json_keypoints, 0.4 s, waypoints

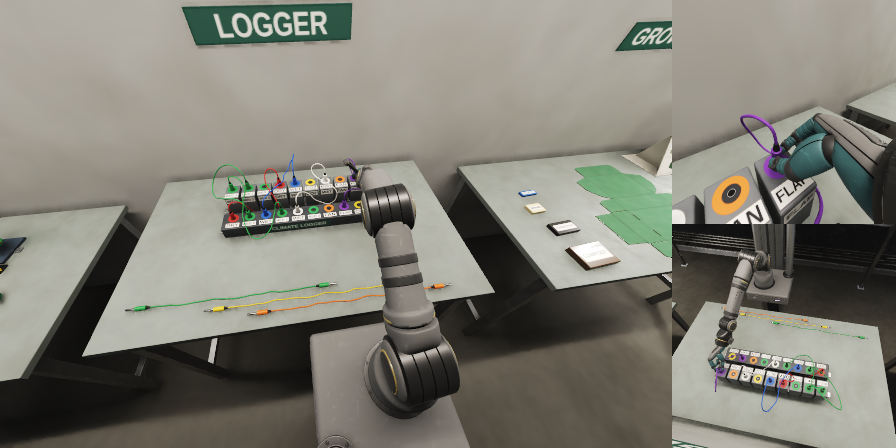R 728 -45 969, 59 40 -70, 57 -82 1, 0, tips 14 31 104, 14 50 106, 6 37 53. Base. Camera 14 147 1545, 63 -10 -77, -16 -99 0
{"arm": {"points": [656.6, -92.8, 1052.9, 722.0, -36.9, 968.6, 733.4, -53.3, 968.9], "thumb": [14.3, 31.5, 103.6], "index": [13.6, 50.5, 105.8], "middle": [5.6, 37.4, 53.2]}, "base": [0.0, 0.0, 0.000]}

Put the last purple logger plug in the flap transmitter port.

{"arm": {"points": [657.1, -93.0, 1050.3, 721.0, -36.7, 965.2, 732.4, -53.1, 965.2], "thumb": [13.8, 30.3, 103.7], "index": [12.8, 50.5, 105.8], "middle": [5.6, 37.4, 53.1]}}
